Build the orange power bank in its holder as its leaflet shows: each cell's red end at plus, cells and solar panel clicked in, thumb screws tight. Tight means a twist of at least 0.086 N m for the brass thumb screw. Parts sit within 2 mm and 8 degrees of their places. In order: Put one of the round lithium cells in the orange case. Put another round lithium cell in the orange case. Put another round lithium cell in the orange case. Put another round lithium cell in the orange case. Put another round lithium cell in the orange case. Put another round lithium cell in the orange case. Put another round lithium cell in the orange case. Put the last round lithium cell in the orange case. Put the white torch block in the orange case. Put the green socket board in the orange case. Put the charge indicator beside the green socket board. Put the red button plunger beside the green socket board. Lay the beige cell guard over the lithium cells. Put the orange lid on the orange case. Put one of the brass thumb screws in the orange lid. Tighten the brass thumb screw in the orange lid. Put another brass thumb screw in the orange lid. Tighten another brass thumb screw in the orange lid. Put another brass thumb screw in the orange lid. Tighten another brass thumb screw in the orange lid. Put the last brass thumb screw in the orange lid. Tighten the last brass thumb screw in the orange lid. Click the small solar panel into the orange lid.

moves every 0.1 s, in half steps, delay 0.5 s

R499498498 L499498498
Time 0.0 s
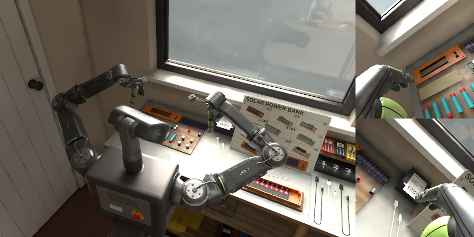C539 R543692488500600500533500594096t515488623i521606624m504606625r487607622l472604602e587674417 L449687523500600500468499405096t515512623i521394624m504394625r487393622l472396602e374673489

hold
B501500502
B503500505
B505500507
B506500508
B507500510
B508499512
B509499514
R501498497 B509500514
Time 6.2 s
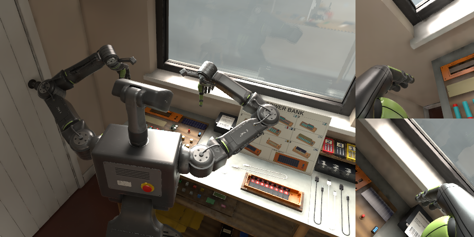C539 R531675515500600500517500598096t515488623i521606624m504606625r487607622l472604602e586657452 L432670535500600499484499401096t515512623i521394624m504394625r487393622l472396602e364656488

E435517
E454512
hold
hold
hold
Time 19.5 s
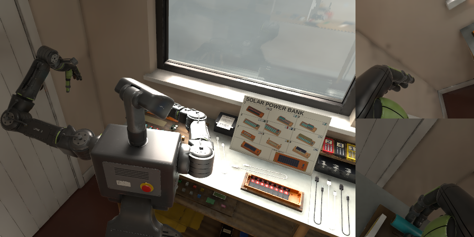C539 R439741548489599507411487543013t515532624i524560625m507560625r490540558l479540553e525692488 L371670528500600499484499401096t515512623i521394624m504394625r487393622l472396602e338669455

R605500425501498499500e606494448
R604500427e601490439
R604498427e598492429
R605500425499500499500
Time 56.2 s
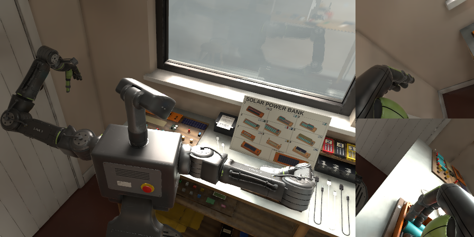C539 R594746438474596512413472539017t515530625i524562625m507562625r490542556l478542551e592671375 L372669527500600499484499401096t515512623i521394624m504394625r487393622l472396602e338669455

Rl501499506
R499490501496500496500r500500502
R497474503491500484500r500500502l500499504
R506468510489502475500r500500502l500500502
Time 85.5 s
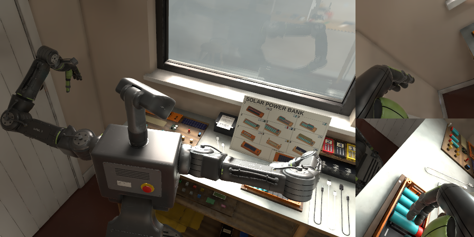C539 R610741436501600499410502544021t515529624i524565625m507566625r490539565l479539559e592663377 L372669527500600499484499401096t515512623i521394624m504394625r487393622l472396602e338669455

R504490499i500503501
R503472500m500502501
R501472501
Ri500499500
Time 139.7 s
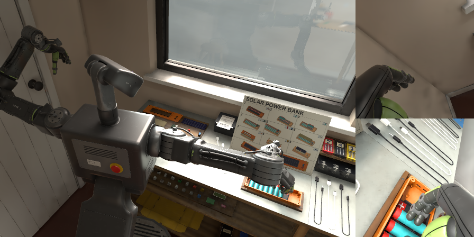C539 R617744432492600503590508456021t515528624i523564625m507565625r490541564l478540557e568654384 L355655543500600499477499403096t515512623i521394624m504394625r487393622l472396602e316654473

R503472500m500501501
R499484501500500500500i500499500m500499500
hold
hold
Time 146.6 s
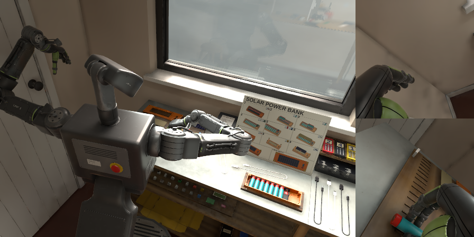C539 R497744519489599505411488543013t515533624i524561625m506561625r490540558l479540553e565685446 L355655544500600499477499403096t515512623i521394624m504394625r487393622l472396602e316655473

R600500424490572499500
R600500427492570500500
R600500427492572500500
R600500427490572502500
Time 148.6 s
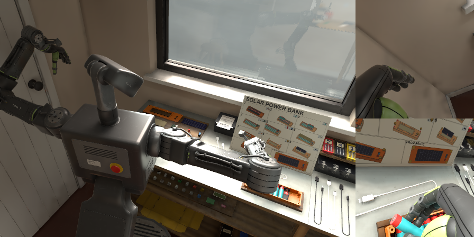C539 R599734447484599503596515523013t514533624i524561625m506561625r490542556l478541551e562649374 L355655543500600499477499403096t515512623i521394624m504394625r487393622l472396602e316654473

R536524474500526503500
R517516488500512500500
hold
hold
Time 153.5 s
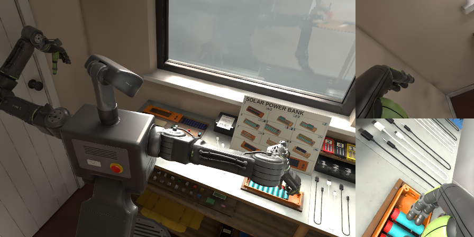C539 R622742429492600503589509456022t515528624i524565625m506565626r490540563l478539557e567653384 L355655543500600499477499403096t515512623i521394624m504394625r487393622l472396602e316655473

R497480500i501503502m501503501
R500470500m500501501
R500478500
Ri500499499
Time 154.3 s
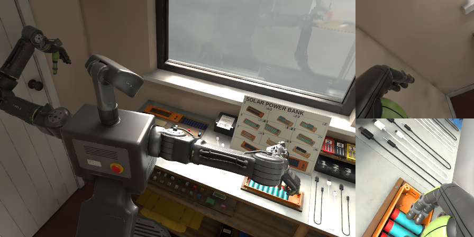C539 R622740429492600503589508456023t515528625i524567626m507566626r490541566l478539559e567653383 L355655543500600499477499403096t515512623i521394624m504394625r487393622l472396602e316655473

R456464530500490497500t501507498i499497499m500497499r500499500l501500500
R424476552500482497500t502519493i499491497m499491496r500500498l500500499
R400490568499476499500t499499501i501500500m500499500r500500501l500500501e503508506
R391498575499474499500t501509496i499494498m500494498r500501498l500500498e509514514
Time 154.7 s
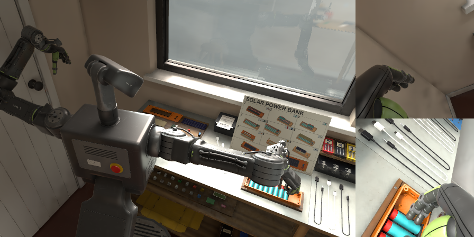C539 R622740429492600503589509456022t515528624i524565625m507566625r490541566l478539559e567653383 L355655543500600499477499403096t515512623i521394624m504394625r487393622l472396602e316655473

R389500576499472499500t499486505i501505502m501505503r500500502l500500501e514518522
R388500578499472499500t499488504
R388500575500474500500r500500502
R386500573500474500500m500502501
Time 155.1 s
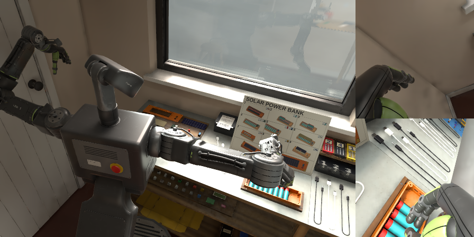C539 R610734437493600501593507465000t517545620i523557623m506558622r490540565l479539558e566652381 L355655543500600499477499403096t515512623i521394624m504394625r487393622l472396602e316655473

R386500573499472499500
R388500572500472497500
R386500571501474499500
R385500569500474500500
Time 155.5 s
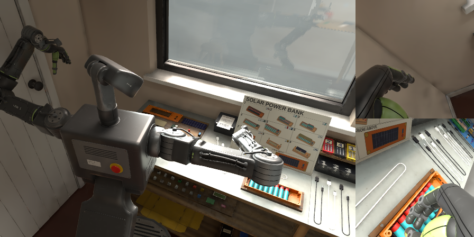C539 R586734454495600499599505485011t515534624i524561625m507561625r490540566l478539559e570657389 L355655543500600499477499403096t515512623i521394624m504394625r487393622l472396602e316655473

R386500568499472499500e497556623
R385498566500472497500e484548633
R382498566501472499500
R385500563501474499500e456530636
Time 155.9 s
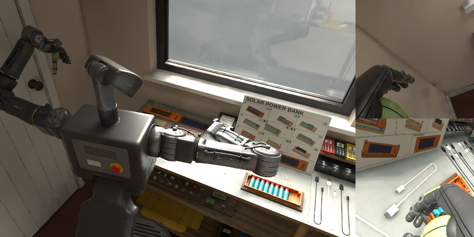C539 R561734469498600499600503505014t515532625i524562625m506562625r490541566l478539559e574667409 L355655543500600499477499403096t515512623i521394624m504394625r487393622l472396602e316655473

R383500562501474499500e444500643
R382498561501472499500e432468644
R383498559501472499500e418460632
R383496556501472499500e409476613
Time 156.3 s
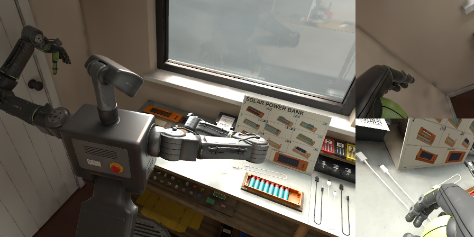C539 R536734484500600498597501526014t515532625i524562625m506562625r490541566l478539559e570678437 L355655544500600499477499403096t515512623i521394624m504394625r487393622l472396602e316655473

R382498555501472499500e406496593
R382498555501474499500e400506579
R382498555503474500500e399504566
R380498554503472500500e397500556
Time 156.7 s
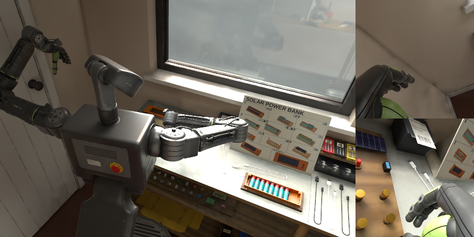C539 R510734498502600499589499545014t515532625i524562625m506562625r490541566l478539559e555675468 L355655544500600499477499403096t515512623i521394624m504394625r487393622l472396602e316654473

R380498554503472500500e399498546
R380498554503472500500e400500536
R386498551503472500500
R390498546503474500500e410524515
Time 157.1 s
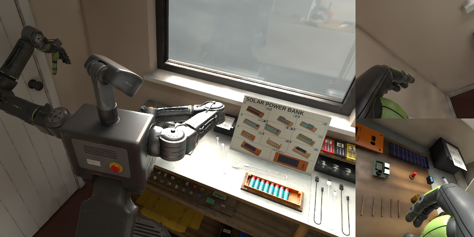C539 R484734511504600500579497562014t515532625i524562625m506562625r490541566l478539559e533674485 L354655544500600499477499403096t515512623i521394624m504394625r487393622l472396602e316654473

R411506539504480501500e428544502
R442518525504486501500e452548495
R472518514e473534493
R493510504e490518496
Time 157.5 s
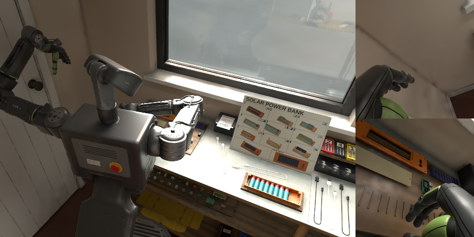C539 R458734523505600502564495577014t515532625i524562625m506562625r490541566l478539559e510674493 L354655544500600499477499403096t515512623i521394624m504394625r487393622l472396602e316654473

R500500500501498501500e496506499
hold
hold
R493510510e487516496
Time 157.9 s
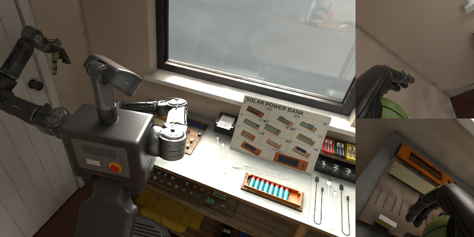C539 R440737530505600504553494584014t515532625i524562625m506562625r490541566l478539559e499682493 L354655544500600499477499403096t515512623i521394624m504394625r487393622l472396602e316654473

R486522523e474530492
R485528521e476528490
R492528514e482526490
R497516506e490520493
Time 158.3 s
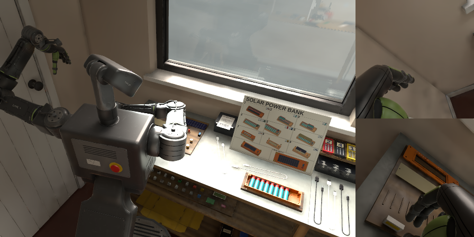C539 R440738531505600505552494585014t515532625i524562625m506562625r490541566l478539559e499683493 L355655544500600499477499403096t515512623i521394624m504394625r487393622l472396602e316654473

R501504499
hold
hold
hold
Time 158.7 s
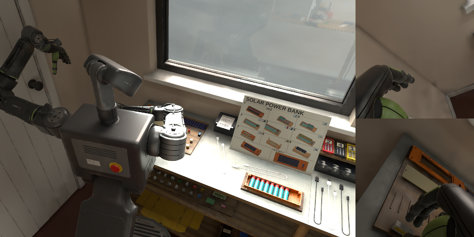C539 R437743535505600504552494585014t515532625i524562625m506562625r490541566l478539559e494689491 L354655544500600499477499403096t515512623i521394624m504394625r487393622l472396602e316654473

R501498499500498500500
Rt500506500i500495500m500495500
hold
Rt500506500i500495500m500495500
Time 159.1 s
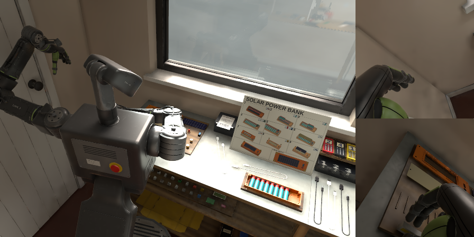C539 R436745535505600505552494585014t515532625i524562625m506562625r490541566l478539559e494690490 L355655544500600499477499403096t515512623i521394624m504394625r487393622l472396602e316654473

Rt500505500i500495500m500495500
Rt500503499i500499500m500499500
Rt501507497i499497498m499497498r500500498l501500499
Rt501510496i499497498m499496497r500500497l501500497
hold
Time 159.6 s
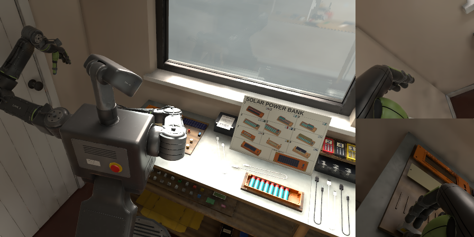C539 R436745535505600504551494586006t515536625i524558625m507558626r490541566l478539559e495690490 L354655544500600499477499403096t515512623i521394624m504394625r487393622l472396602e316654473

Ri499495499r500500497
Rr500500497l500500498
Rl500500498
Rr500500497l500501498
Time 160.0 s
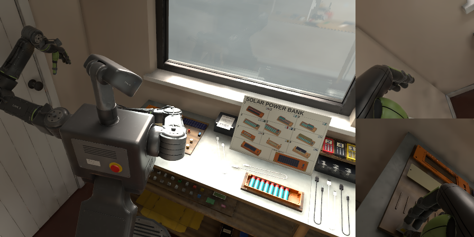C539 R436745535505600504551494586005t515537625i524557625m506557625r490541565l479539559e495690490 L354655544500600499477499403096t515512623i521394624m504394625r487393622l472396602e316654473

Rr500500497l501501498
hold
Rr500501497l500501498
R504496496
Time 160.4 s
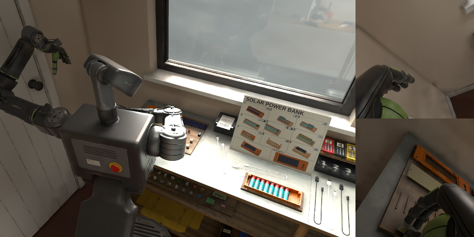C539 R436745535505600504551494585004t515538624i524557626m506556625r490540562l479540556e495690490 L354655544500600499477499403096t515512623i521394624m504394625r487393622l472396602e316654473

hold
Rr499501499l500501499
hold
hold
R501478496t500509497i499495498r500501499
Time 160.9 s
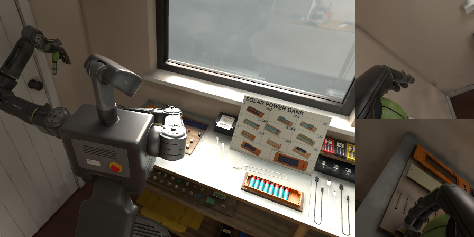C539 R437745535505600504551494586004t515538624i524557626m506556625r491541558l479541553e495690490 L354655544500600499477499403096t515512623i521394624m504394625r487393622l472396602e316654473

R508458494500502500500
R531450483500508500500
R558456470500516500500
R586472455500524500500e565490496
R603490444500528500500e578470498
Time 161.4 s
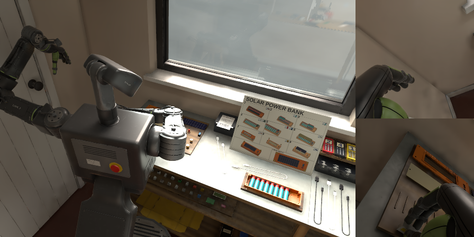C539 R437744535505600504552494585004t515538624i524557626m506556625r490542556l478542551e495690491 L354655544500600499477499403096t515512623i521394624m504394625r487393622l472396602e316654473

R610500439499530499500e583448498
R612500439499532499500e581434495
R612500439499532499500e573424491
R615500436497532500500e569420484
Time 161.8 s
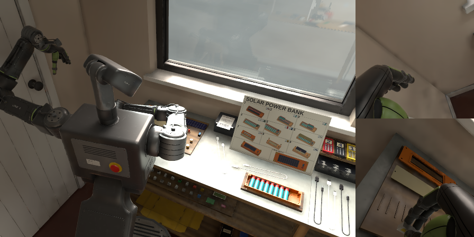C539 R445735531505600504559494581004t515537624i524556625m506556625r490543556l478542551e505687491 L354655544500600499477499403096t515512623i521394624m504394625r487393622l472396602e316654473

R614500435497532500500e568420477
R614500435497534500500e562422471 Le500502500
R614498435497534500500e566446458
R614498435499532499500e581478443
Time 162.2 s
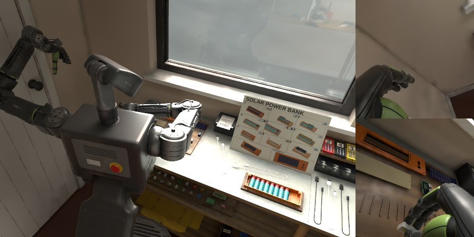C539 R469734518506600504575493566004t515537624i524556625m506556625r490543556l478542551e523674490 L355655544500600499477499403096t515512623i521394624m504394625r487393622l472396602e316654473

R611500435499532499500e583492433
R612500434499532499500e584494420
R610500434499532499500e580498410
R610498434499532499500e578504394
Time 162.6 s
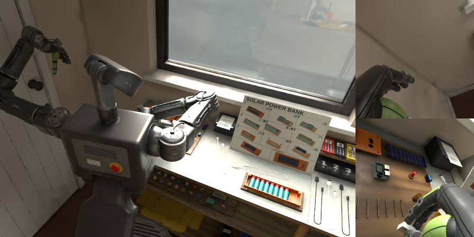C539 R493734505506600503588494546004t515537624i524556625m506556625r490543556l478542551e539659483 L355655544500600499477499403096t515512623i521394624m504394625r487393622l472396602e316655473

R607498434500532500500
R608500432500532500500
R608498432499530499500
R608498430500530497500
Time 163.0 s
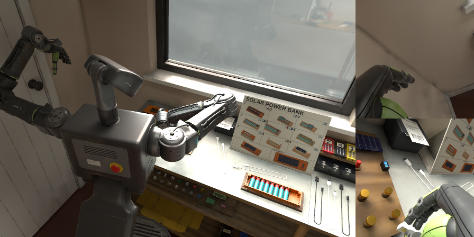C539 R517734492506600501597494524004t515537624i524556625m506557625r490543556l478542551e558658465 L355655544500600499477499403096t515512623i521394624m504394625r487393622l472396602e316655473

R604498431501530499500
R605498430501532499500
R607498431500532497500
R607498431499530499500
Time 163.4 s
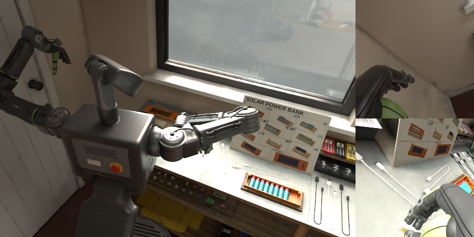C539 R541734477506600499600494501004t515537624i524556625m506557625r490543556l478542551e572659437 L355655544500600499477499403096t515512623i521394624m504394625r487393622l472396602e316655473

R595502437499528499500
R586508444501526499500
R562516460501518499500
R539522474500510497500
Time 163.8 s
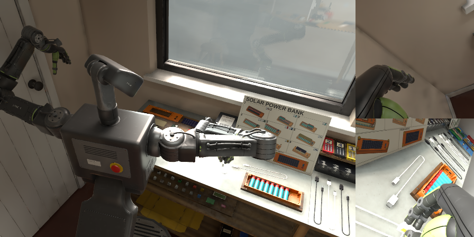C539 R564734462505600498597494477004t514537624i524556625m506557625r490543556l478542551e574662406 L355655543500600499477499403096t515512623i521394624m504394625r487393622l472396602e316655473

R517516488499504499500
R504504499500502500500
hold
hold
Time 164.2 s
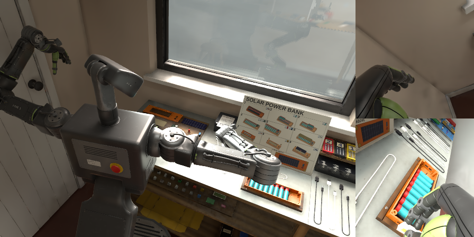C539 R584736449505600497591495458004t514537624i524556625m506557625r490543556l478542551e570665390 L355655543500600499477499403096t515512623i521394624m504394625r487393622l472396602e316655473

hold
hold
R499500501
R497500503
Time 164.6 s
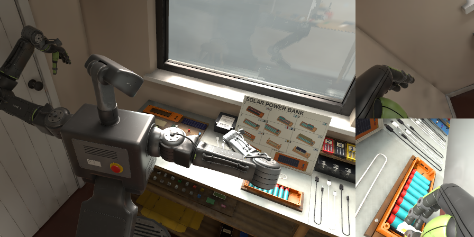C539 R587738447505600496589494455004t514537624i524556625m506557625r490543556l478542551e570665390 L355655543500600499477499403096t515512623i521394624m504394625r487393622l472396602e316655473

Rt502509497i499495498
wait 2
R497510500501500499500
R496520501501502499500
R497522503
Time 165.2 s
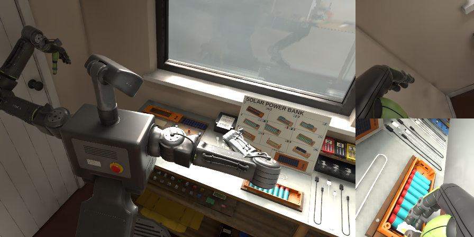C539 R587739447505600497589494455004t514537624i524556625m506557625r490543556l478542551e571665390 L355655543500600499477499403096t515512623i521394624m504394625r487393622l472396602e316655473

R497518503
hold
hold
hold
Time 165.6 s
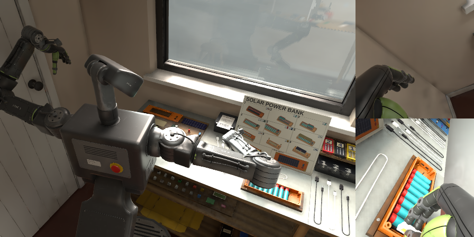C539 R586740447506600497589494455004t515537624i524556625m506556625r490543556l478542551e571664392 L355655543500600499477499403096t515512623i521394624m504394625r487393622l472396602e316655473

Rt501504499i499497499m500498499
Rt500501500i500499500m500499500
Rt500498500i500502500m500502500
Rt500496500i500504500m500504500
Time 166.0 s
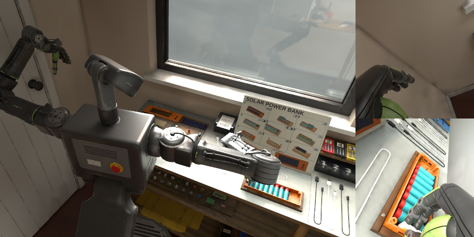C539 R586743448506600497589493455004t515538624i524556625m506557625r490543556l478542551e572664394 L355655543500600499477499403096t515512623i521394624m504394625r487393622l472396602e316655473

hold
R500500500r500500501l500500501
Rr500500503l500498503
Ri500501500r500499503l501497504
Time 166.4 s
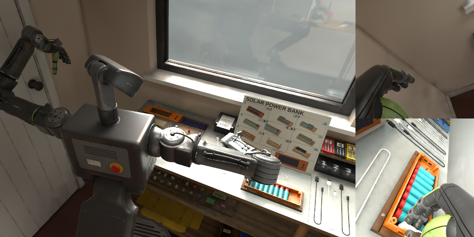C539 R586743448506600497589494455005t515536625i524557625m506557625r490543556l478542551e572664393 L355655543500600499477499403096t515512623i521394624m504394625r487393622l472396602e316655473

R500492500t500499500r500498507l500499504
R500480500l500500502
R500472500r500500504l500500502
R500470500r500500502l500500502
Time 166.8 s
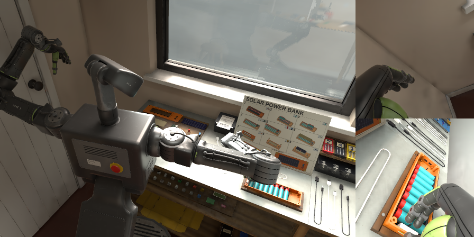C539 R586743448506600497589494455012t515533624i524560625m506561625r490542556l478542552e572664394 L355655543500600499477499403096t515512623i521394624m504394625r487393622l472396602e316655473

R500478500r500500502
R500490500l500500502
hold
hold
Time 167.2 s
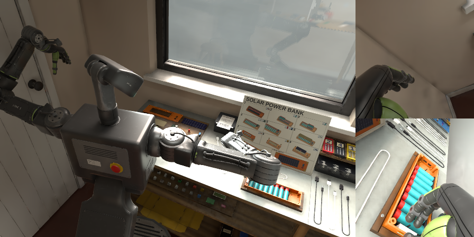C539 R586741448506600497589494455014t515532624i524561625m506561625r490540563l478540556e571664392 L355655543500600499477499403096t515512623i521394624m504394625r487393622l472396602e316655473

Rt500499501i500502501
Rt500490502i500513503m499493494
Rt500474502i497529502m499482476
Rt500463499i493537498m500484461
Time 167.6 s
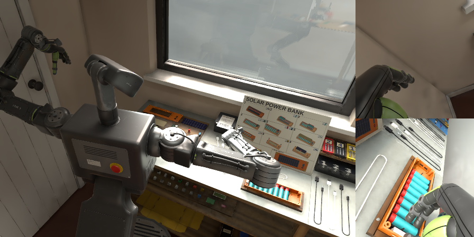C539 R586737448506600497589494455014t515532624i524561625m506561625r490541566l478540559e571664391 L355655543500600499477499403096t515512623i521394624m504394625r487393622l472396602e316655473

Rt501466497i494531496m501492463l501499501
Ri494517496m501500474
Rt500490498m501500488
Rm500500494
hold
